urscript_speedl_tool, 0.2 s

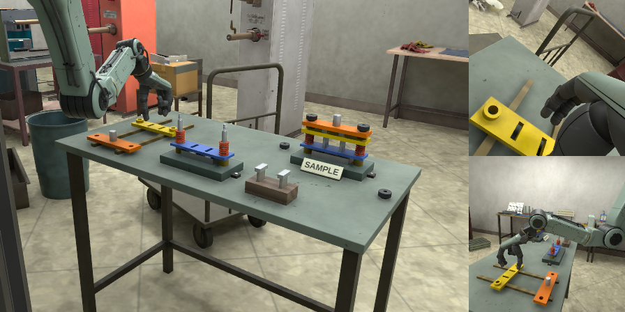R -265 431 1510, 0 100 0, 56 0 83, 62, tips 19 16 149, 31 97 150, 8 97 150, -13 48 80. Base. Camera 507, 1 36 93, 100 -4 0

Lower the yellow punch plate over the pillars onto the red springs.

speedl(in_tool([0.013, 0.027, 0.055, 0.00, 0.00, 0.00]), a=5)
rq_move(118)
set_thumb([0.000, 0.000, 0.000])
set_index([0.000, 0.000, 0.000])
set_middle([0.000, 0.000, 0.000])
set_ring([0.000, 0.000, 0.000])
set_base([0.000, 0.000, 0.00])
